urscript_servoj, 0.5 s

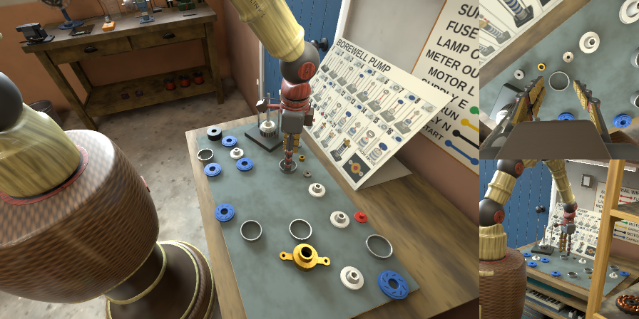R joints 23 28 31 84 0 35 27, 585 -238 63, 1 0 -100, -77 -64 0, 66. Torso joints 299. Base. Camera 218 -561 555, 36 59 -72, 81 -58 -8
servoj([0.4070, 0.4948, 0.5449, 1.4737, 0.0035, 0.6164, 0.4631])
rq_move(127)
set_torso([0.299])
set_base([0.000, 0.000, 0.0000])

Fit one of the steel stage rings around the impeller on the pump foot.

servoj([0.4057, 0.5317, 0.5569, 1.4546, 0.0040, 0.5869, 0.4641])
